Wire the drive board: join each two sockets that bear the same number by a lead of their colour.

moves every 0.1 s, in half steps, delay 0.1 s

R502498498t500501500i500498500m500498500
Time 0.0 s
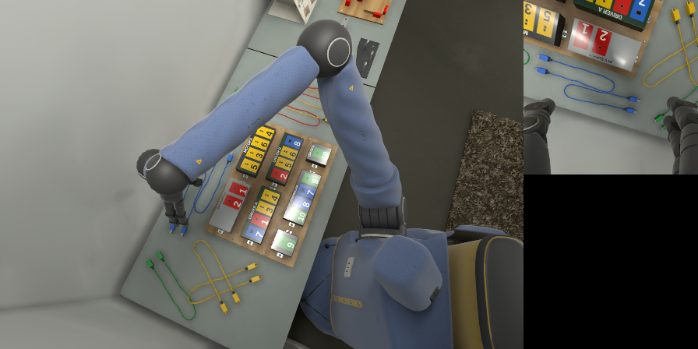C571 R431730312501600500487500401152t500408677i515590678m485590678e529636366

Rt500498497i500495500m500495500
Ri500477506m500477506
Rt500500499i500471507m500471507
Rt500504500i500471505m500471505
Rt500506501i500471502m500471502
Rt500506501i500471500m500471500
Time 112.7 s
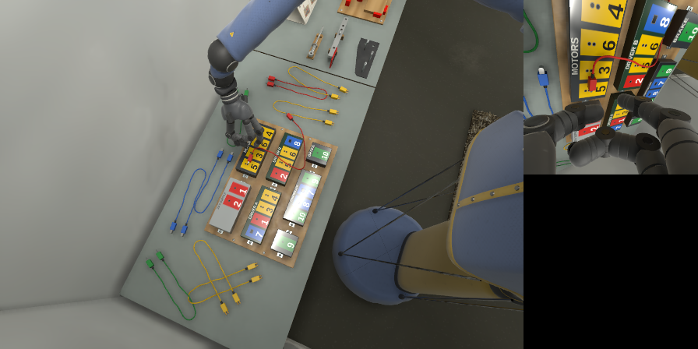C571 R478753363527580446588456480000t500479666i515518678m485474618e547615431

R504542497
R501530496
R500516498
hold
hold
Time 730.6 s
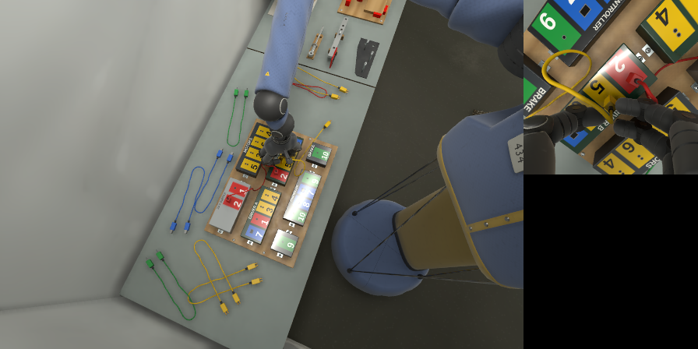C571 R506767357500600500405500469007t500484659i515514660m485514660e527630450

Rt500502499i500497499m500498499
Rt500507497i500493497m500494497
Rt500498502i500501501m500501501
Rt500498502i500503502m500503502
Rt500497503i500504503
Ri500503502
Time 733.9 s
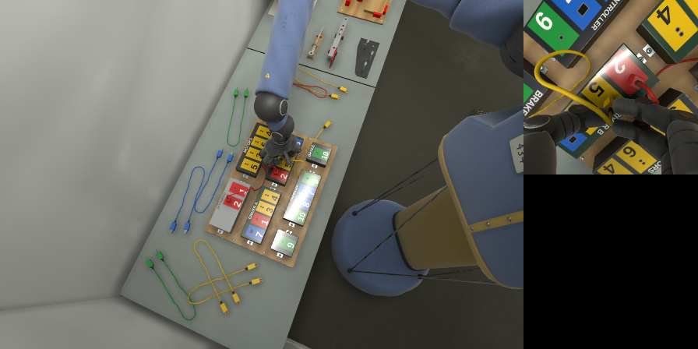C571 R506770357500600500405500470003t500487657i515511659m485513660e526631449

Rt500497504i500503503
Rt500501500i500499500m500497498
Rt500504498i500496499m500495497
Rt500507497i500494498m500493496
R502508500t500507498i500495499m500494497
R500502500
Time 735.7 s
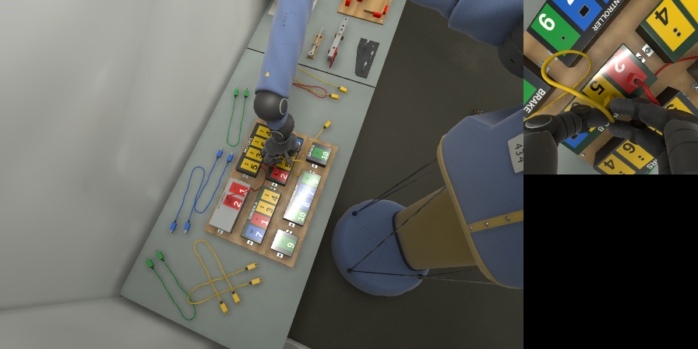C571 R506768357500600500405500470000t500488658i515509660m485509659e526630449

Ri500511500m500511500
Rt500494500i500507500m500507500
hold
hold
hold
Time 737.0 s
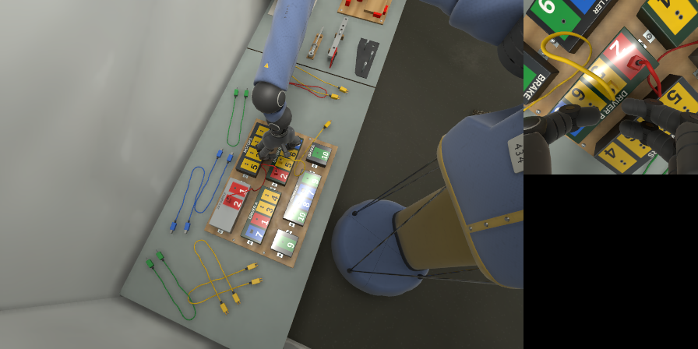C571 R503767364500600500405500470024t500476659i515522660m485522660e530628453

R498494513500500500500
hold
hold
hold
hold
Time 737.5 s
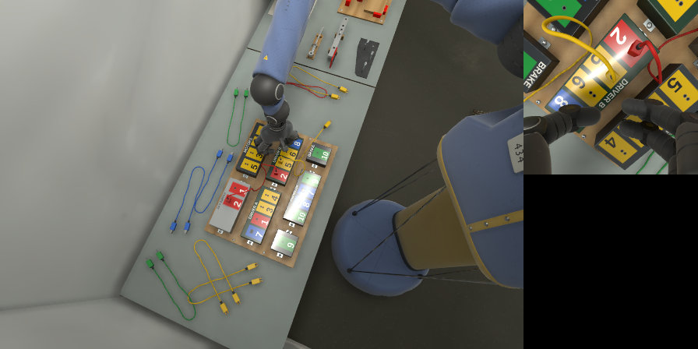C571 R502766367500600500405500470024t500476659i515522660m485522660e533627456

R504472497500494500500
R503446495500484500500
R504438489500466500500
R503448485500450500500e498474498
R502458481502442500500e491478494
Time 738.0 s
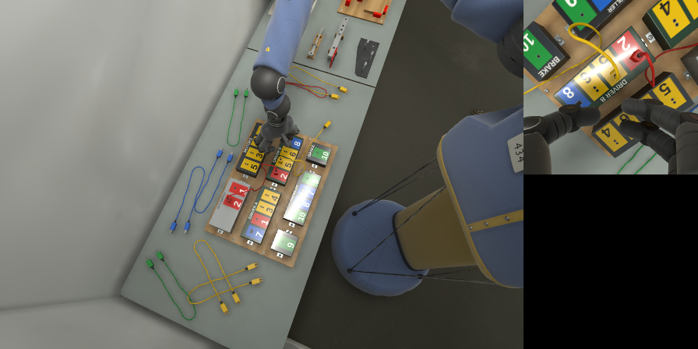C571 R503757366500600499411500454024t500476659i515522660m485522660e534623458

R500462480502440500500e488478492
R503470475500440500500e487482488
R503474473500440500500e485486487
R505480473500442500500
R505484473500442500500
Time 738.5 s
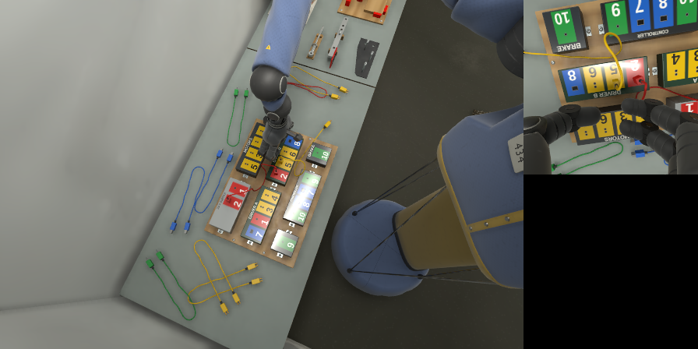C571 R503749361500600500447500415024t500476659i515522660m485522660e531618455

R504486471502440500500
R504490469502440500500
R503492467500440500500e480494480
R504494469500440500500e480490482
R504494471500440502500e481492479
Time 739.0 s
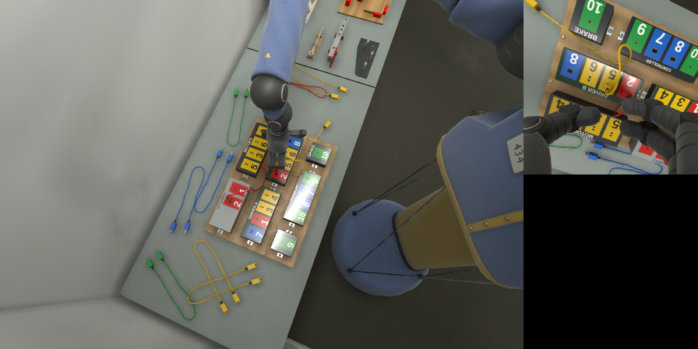C571 R503747353501600500499500400024t500476659i515523660m485522660e525616449

R504496471500442500500
R504498471500440500500
R502502471500440500500
R502502471500440500500e482500481
R504502469500442500500e479496478
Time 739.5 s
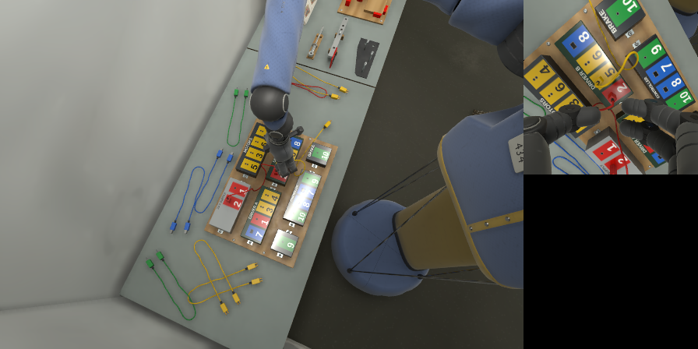C571 R504747346501600500551499414024t500476659i515523660m485522660e519615443

R504504471500442502500
R504508471500440502500
R505512473500440500500
R504514471500440500500e480502473
R503518473500440500500
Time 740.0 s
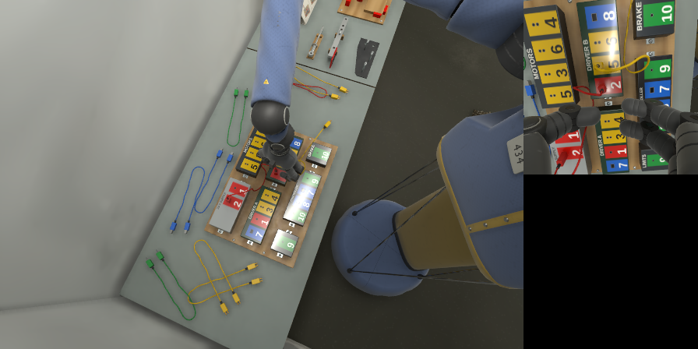C571 R504750339501600500588499452024t500476659i515523660m485522660e513616436

R503522475500440500500
R504530479500440500500
R502534481500442502500e486516480
R503542485500446502500e486516480
R503546487500452500500
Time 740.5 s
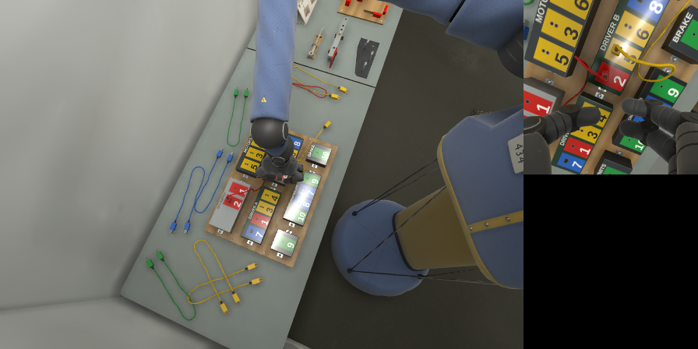C571 R505758334500600500600500504024t500476659i515523660m485522660e508618428

R502542491500470500500
R503536495
R502522500
hold
hold
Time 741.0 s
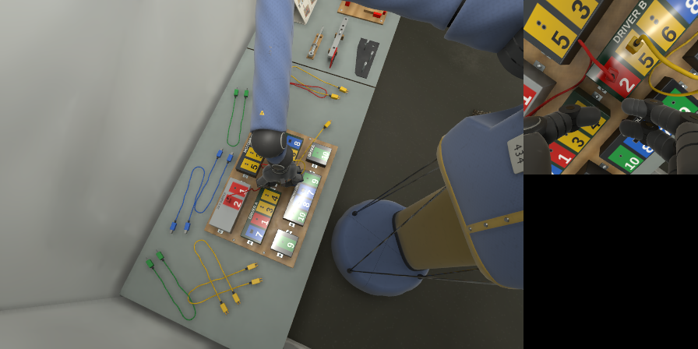C571 R504767332501600500598499522024t500476659i515522660m485522660e506624424

hold
R502496508
R500498520
R497500527
R497500527
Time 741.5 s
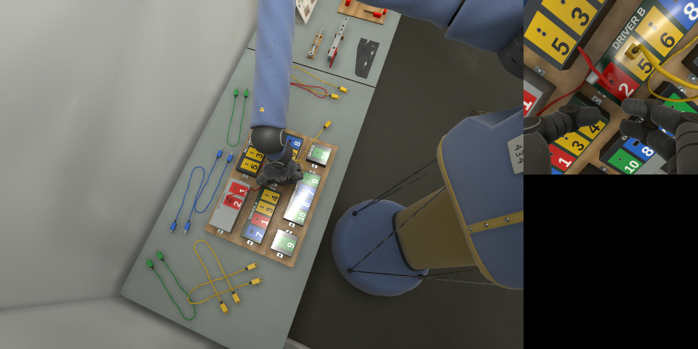C571 R504767335501600500598499521024t500476659i515523660m485522660e507623426

R499498525
R499498525
R499498523
R498498519
hold
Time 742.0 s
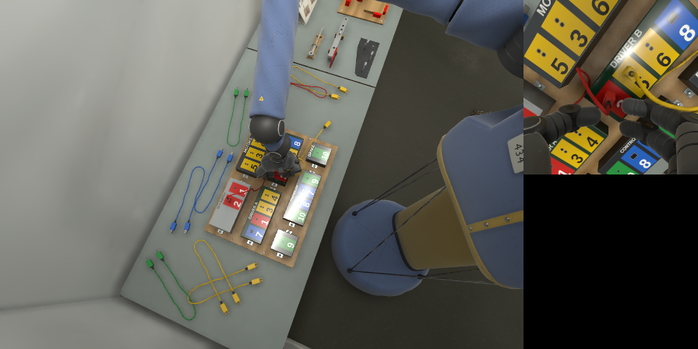C571 R503768342501600500598499522024t500476659i515523660m485522660e511623432

R500496502
hold
hold
R502498498
R499498496500498500500
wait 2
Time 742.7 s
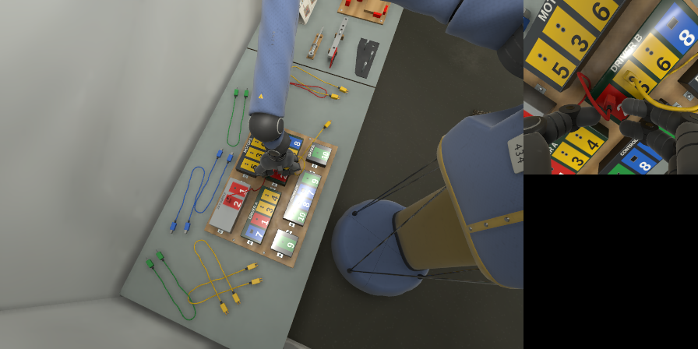C571 R502768343501600500598499522024t500476659i515523660m485522660e512623433

hold
Rt500507500i500495500m500495500
hold
Ri500495500m500495500
Rt500504500i500495500m500495500
Ri500495500m500495500
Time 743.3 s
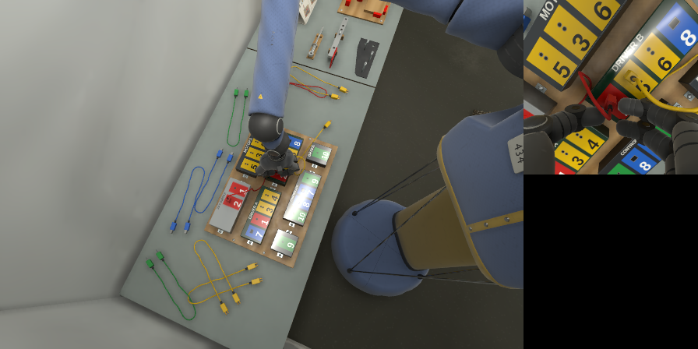C571 R502767343501600500597499522013t500482659i515518660m485518660e512623433

Rt500503500i500495500m500495500
Rt500501498i500498499m500498499
Rt500508495i500493496m500493496
Rt500502499i500497499m500498499
Rt500506497i500494498m500494498
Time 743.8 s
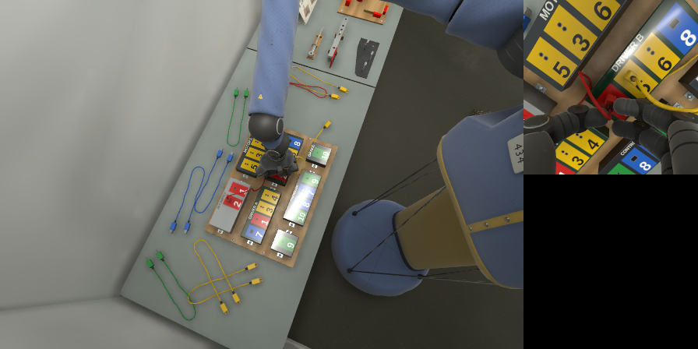C571 R502768343501600500597499522001t500488656i515511658m485511658e512623433

Rt500497502i500502502m500503502
Rt500497502
Rt500497503i500503502
Rt500499501
hold
R502500498i500500499
R502502500e499500496
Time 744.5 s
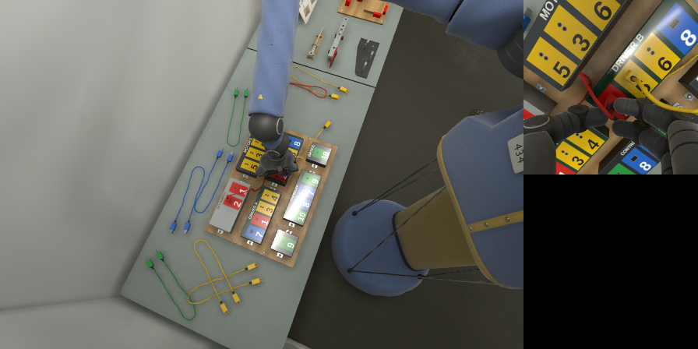C571 R502768343501600500597499522005t500486659i515513661m485513660e512623433

R502504500
R502504498
R504504497
R504506499i500500501
R504510501i500500501
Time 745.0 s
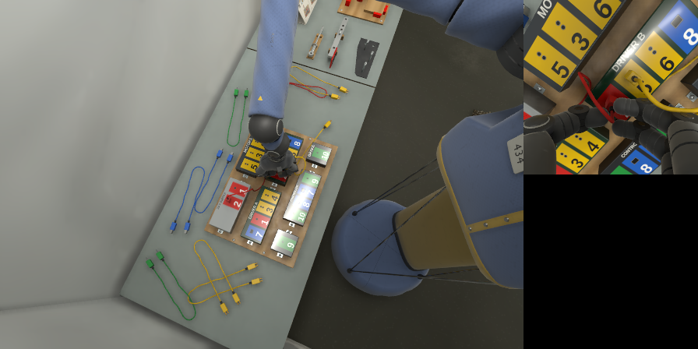C571 R502769343501600500597499522003t500487657i515512659m485513660e511623432

R502512502t500499502
R502514500i500501502
R504516499
Rt500500501i500500501m500499499
R504516501500500498500t500503499i500498500m500496498
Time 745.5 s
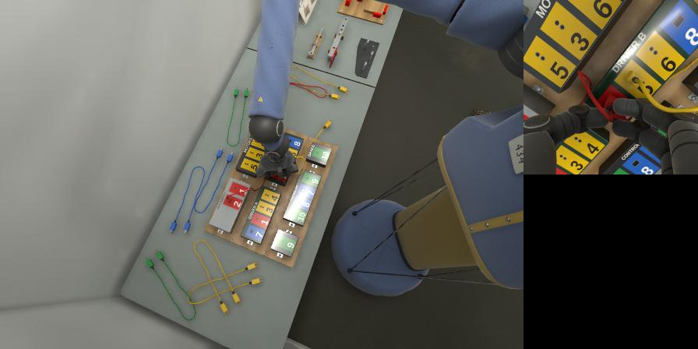C571 R502770343500600500597500522003t500487656i515512658m485513660e511624432

Rt500506498i500495499m500494497
Rt500508497i500493499m500492497
R506514501t500508497i500492499m500494497
R506510501
R506502501500500500500t500506498i500493500m500499500
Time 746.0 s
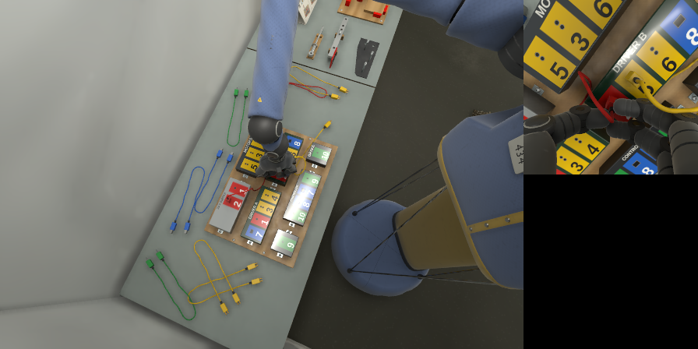C571 R502770343501600500598499522000t500489655i515512657m485505656e511624432

R506494501t500505499i500494500m500502501
R506486501t500504499i500495500m500503502
R506484499t500503499i500496500m500503502
Rt500502499m500502502
Rt500501500i500498500
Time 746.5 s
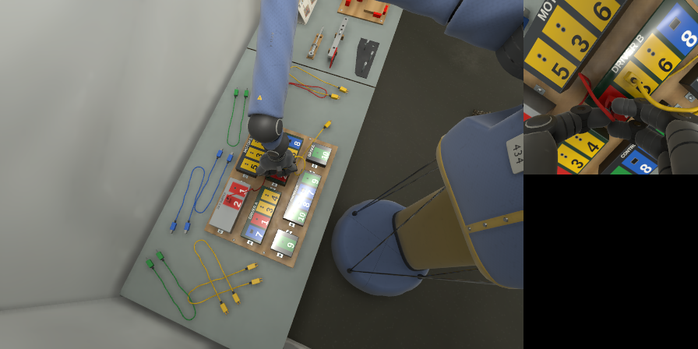C571 R502768343501600501598499522000t500489657i515510659m485507658e512623433

Rt500501500i500499500m500501501
Rt500501500m500501501
Rt500499500i500501500m500502501
Rt500495500i500506500m500507501
Rt500489501i500511500m500512501
Rt500488501i500512501m500513501
Ri500509500
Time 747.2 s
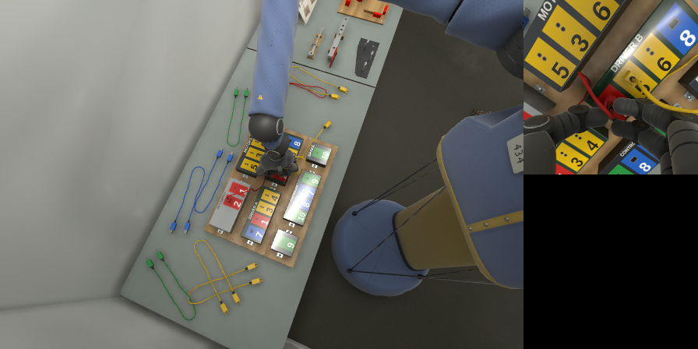C571 R502768343501600500598499522007t500484658i515514660m485513659e512623433

Rt500496500
hold
hold
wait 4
R502496491
R505496485
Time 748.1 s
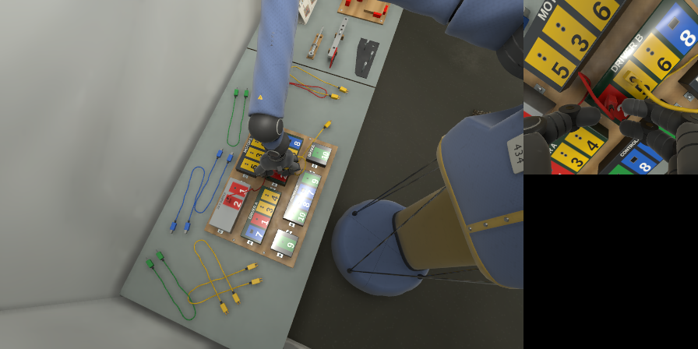C571 R502768343501600500598499522024t500476659i515523660m485522660e512623433

R506496480
R506496478
R507492474e488500480
R510490469e485498477
R510490467e485498478
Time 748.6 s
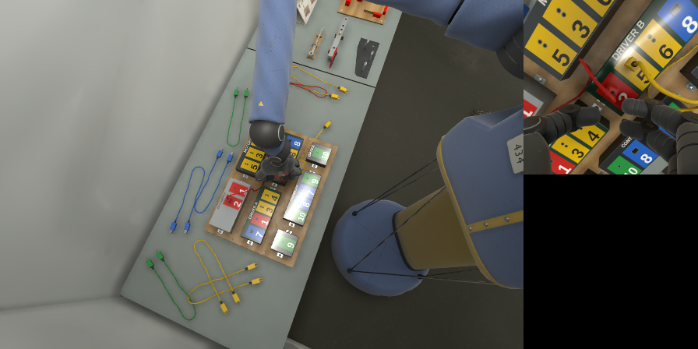C571 R503767338501600500598499522024t500476659i515523660m485522660e509623429

R508492468
R506494478
hold
hold
hold
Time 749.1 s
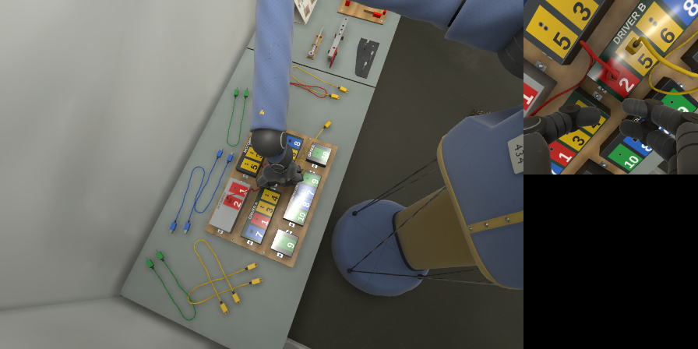C571 R505766333501600501598499522024t500476659i515523660m485522660e506623424

R503478495
R504456491
R504428489
R504410491e505444513
R503406495
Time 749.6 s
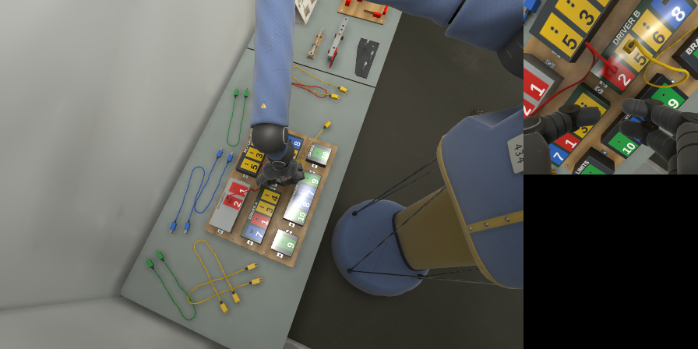C571 R505756331501600500598499522024t500476659i515523660m485522660e506619425

R504420499
R502452500
R502480498
hold
hold
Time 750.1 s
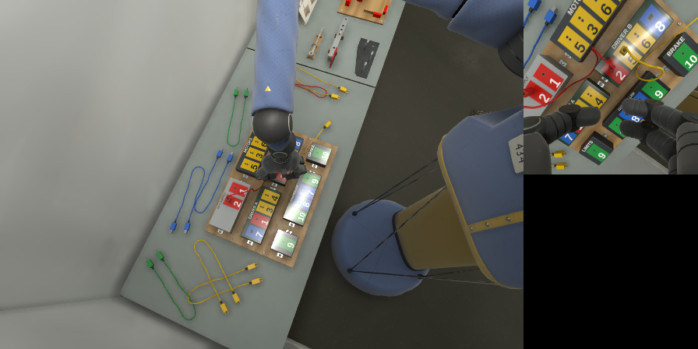C571 R505742331501600500598499522024t500476659i515523660m485523660e508609427

hold
hold
B500503497
B501511488
B502522476
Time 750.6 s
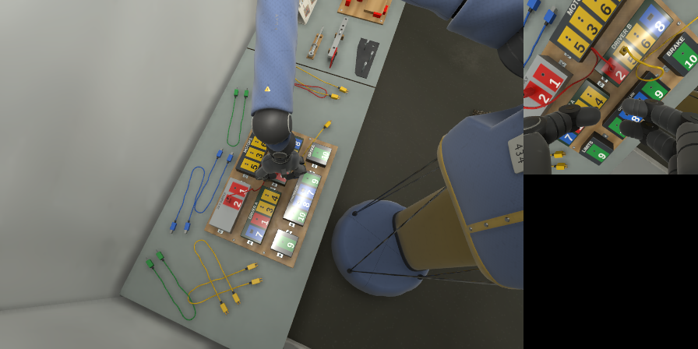C571 R505743332501600500598499521024t500476659i515523660m485522660e508608427

B504534463
B505546450
B506555441
B507561434
B509566428
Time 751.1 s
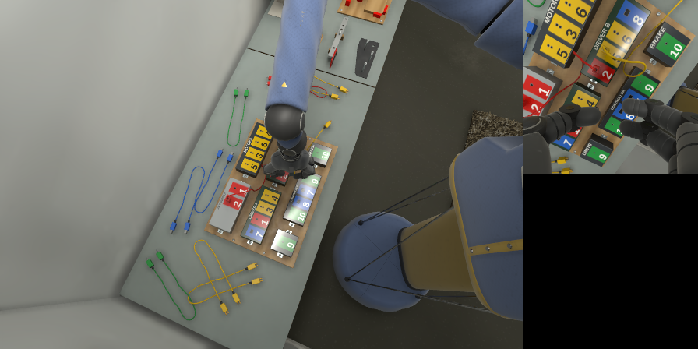C571 R513742333501600500600499505024t500476659i515523660m485522660e528608427

B509568426
B509567426
B508564429
B508560435
B506552444
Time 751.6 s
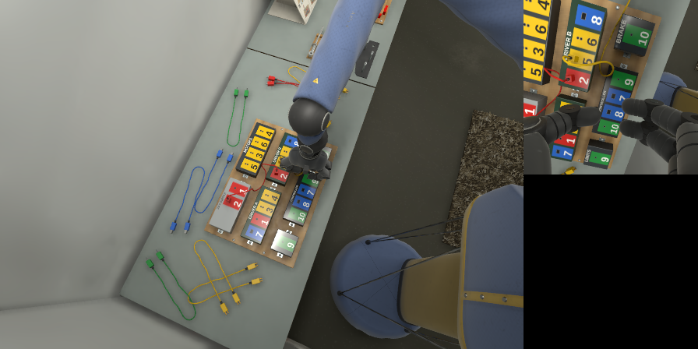C571 R526743334501600500598499479024t500476659i515523660m485523660e565609421

B505542454
B503532465
B502520478
hold
hold
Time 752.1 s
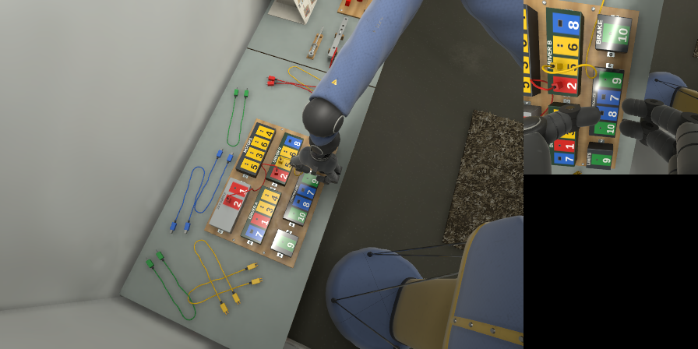C571 R533742333501600500594499467024t500476659i515523660m485523660e586609413

hold
hold
hold
hold
hold
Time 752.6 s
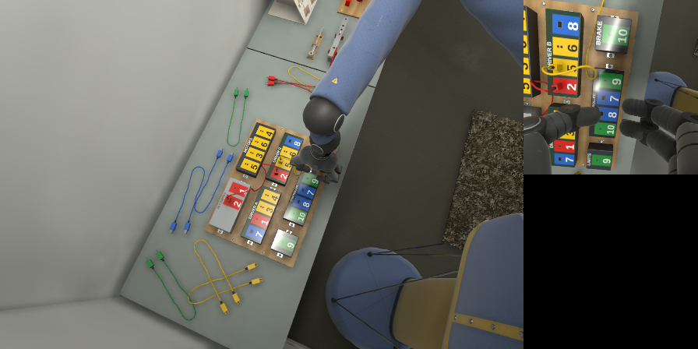C571 R533742333501600500594499467024t500476659i515523660m485523660e586608413

hold
hold
hold
hold
R502498498502496500500
